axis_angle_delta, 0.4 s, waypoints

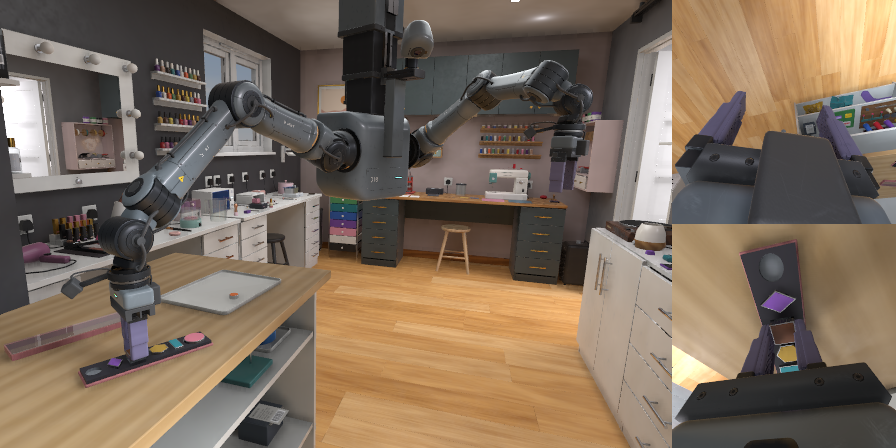R 133 -831 31, 0 0 -100, -100 8 0, 28. L 592 49 311, 0 0 -100, 0 -100 0, 94. Base. Camera 865 -1084 401, -67 72 -19, 73 68 2

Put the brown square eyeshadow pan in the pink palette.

right position: 0.0 0.0 -0.9; rotation: -0.02 0.02 1.00 0.1; gripper: 4.3
